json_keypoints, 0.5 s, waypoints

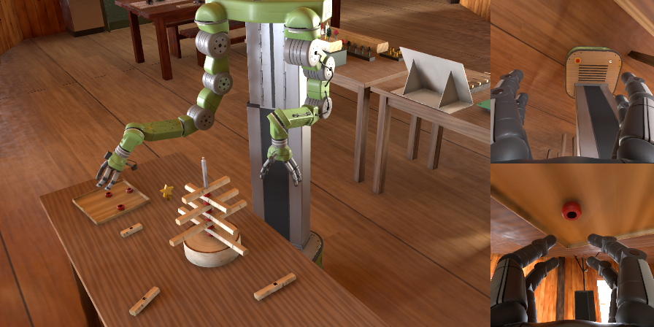R 544 -505 75, 45 -46 -77, 72 70 0, 41, tips 18 -29 147, 18 29 146, -18 29 147, -18 -28 146. L 252 172 90, 0 0 -100, 0 -100 0, 126, tips 18 74 147, 18 -74 147, -18 -74 147, -18 74 147. Base. Camera 1846 910 1131, -76 -43 -48, -46 89 -6
{"right": {"points": [490.7, -450.1, 166.9, 522.6, -526.6, 74.9, 566.4, -484.0, 74.9], "thumb": [18.3, -28.5, 146.8], "index": [18.4, 28.6, 146.3], "middle": [-18.4, 29.1, 147.0], "ring": [-18.4, -28.4, 146.3]}, "left": {"points": [252.0, 172.0, 210.2, 251.8, 99.0, 90.2, 251.8, 245.1, 90.2], "thumb": [18.4, 74.0, 146.6], "index": [18.4, -74.1, 146.5], "middle": [-18.4, -74.1, 146.5], "ring": [-18.4, 74.1, 146.5]}, "base": [0.0, 0.0, 0.000]}

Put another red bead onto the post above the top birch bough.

{"right": {"points": [490.4, -449.1, 122.3, 522.3, -525.7, 30.4, 566.1, -483.0, 30.4], "index": [18.4, 29.3, 146.2], "middle": [-18.4, 29.0, 147.0], "ring": [-18.4, -28.5, 146.2]}}
